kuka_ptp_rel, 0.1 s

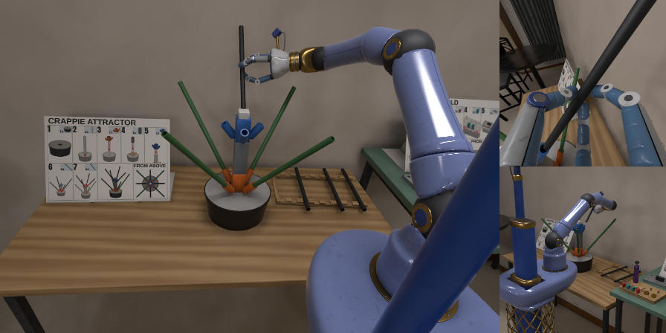R joints 8 47 17 65 74 59 20, 729 237 476, 34 91 -22, 70 -40 -58, 22, tips 0 -16 147, 17 12 147, -17 11 147. Torso joints 567. Base. Camera -218 419 704, 82 -20 -53, -19 -98 8

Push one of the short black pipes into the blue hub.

PTP_REL {A1 0.19, A2 -0.28, A3 0.25, A4 1.10, A5 0.38, A6 -0.28, A7 -0.88}
GRIP(8.2)
SET_thumb({thumb_x 0.0, thumb_y 2.3, thumb_z -1.2})
SET_index({index_x -1.1, index_y -2.1, index_z -1.2})
SET_middle({middle_x 0.1, middle_y -1.5, middle_z -0.5})
